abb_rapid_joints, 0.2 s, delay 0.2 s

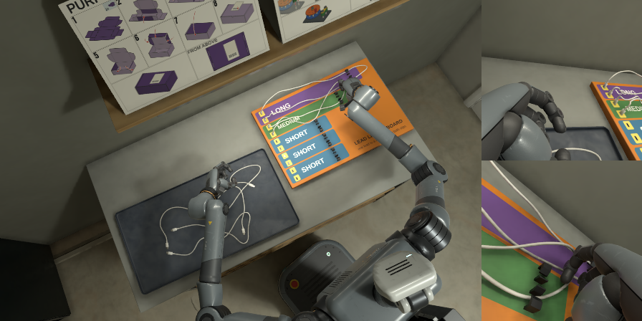R joints 15 50 -10 85 27 -66 34, 608 -521 33, -5 -9 -99, 91 -42 -1, 29, tips 17 15 108, 27 79 109, 6 43 75, -13 41 67. L joints 46 54 -49 96 90 -42 45, 630 69 116, -26 -72 -64, -97 19 17, 9, tips 18 -28 107, 26 -64 109, 6 -44 74, -13 -40 67. Torso joints 649. Base. Camera 286 218 1508, 25 -14 -96, -63 -77 -5
T_ROB_R: MoveAbsJ [15.4,50.2,-10.0,84.8,26.8,-65.5,34.3], vmax, fine, tool0;
T_ROB_R: g_MoveTo 29.2;
T_ROB_R: Set_thumb [17.4,15.4,107.7];
T_ROB_R: Set_index [26.9,78.7,109.0];
T_ROB_R: Set_middle [5.6,43.5,75.1];
T_ROB_R: Set_ring [-13.1,40.6,67.1];
T_ROB_L: MoveAbsJ [45.8,54.0,-48.6,95.9,90.0,-42.0,44.9], vmax, fine, tool0;
T_ROB_L: g_MoveTo 8.8;
T_ROB_L: Set_thumb [17.6,-28.5,107.1];
T_ROB_L: Set_index [25.5,-64.0,108.9];
T_ROB_L: Set_middle [5.6,-43.6,74.3];
T_ROB_L: Set_ring [-13.1,-40.4,66.6];
Set_torso [649.3];
Set_base [0.0,0.0,0.0];

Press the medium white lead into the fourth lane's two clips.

T_ROB_R: MoveAbsJ [16.7,51.3,-9.0,86.1,28.1,-68.3,33.7], vmax, fine, tool0;
T_ROB_R: g_MoveTo 29.5;
T_ROB_R: Set_thumb [17.5,15.0,107.6];
T_ROB_R: Set_index [27.6,79.4,109.2];
T_ROB_R: Set_middle [5.6,43.5,75.2];
T_ROB_R: Set_ring [-13.2,40.6,67.2];
T_ROB_L: MoveAbsJ [45.9,53.9,-48.6,95.8,90.0,-42.1,44.9], vmax, fine, tool0;
T_ROB_L: Set_thumb [17.6,-28.7,107.0];
T_ROB_L: Set_index [25.6,-64.0,108.9];
T_ROB_L: Set_middle [5.6,-43.7,74.0];
T_ROB_L: Set_ring [-13.2,-39.8,66.1];
